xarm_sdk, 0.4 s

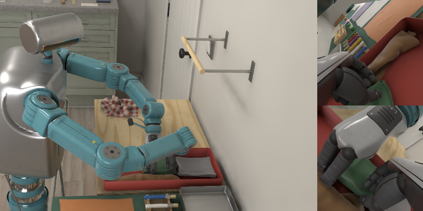R 564 -220 34, 0 0 -100, 0 100 0, 18, tips 15 30 124, 21 63 125, 4 64 125. L 482 -219 33, 0 0 -100, 1 100 0, 18, tips 15 -31 124, 21 -64 125, 4 -63 125. Base. Camera 238 -1571 1019, 17 87 -46, 99 -15 8
right.set_servo_cartesian([564.4, -219.5, 33.8, -179.8, 0.2, 179.8])
right.set_gripper_position(159)
right.move_thumb(15.2, 30.5, 124.1)
right.move_index(21.1, 63.4, 125.1)
right.move_middle(4.1, 63.5, 125.1)
left.set_servo_cartesian([481.5, -218.5, 32.6, -179.7, 0.0, 179.2])
left.set_gripper_position(160)
left.move_thumb(15.1, -30.6, 124.3)
left.move_index(21.1, -63.8, 125.0)
left.move_middle(4.1, -63.5, 125.1)
base.move(0.0, 0.0, 0.0)

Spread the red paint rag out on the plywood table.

right.set_servo_cartesian([563.7, -220.8, 32.9, -179.8, 0.2, 179.8])
right.set_gripper_position(155)
right.move_thumb(15.3, 30.5, 124.2)
right.move_index(21.2, 63.6, 125.2)
right.move_middle(4.2, 62.6, 125.1)
left.set_servo_cartesian([482.7, -220.8, 31.7, -179.7, 0.0, 179.2])
left.set_gripper_position(153)
left.move_thumb(15.3, -30.4, 124.6)
left.move_index(21.4, -62.9, 125.3)
left.move_middle(4.1, -62.4, 125.1)
base.move(0.0, 0.1, 0.0)
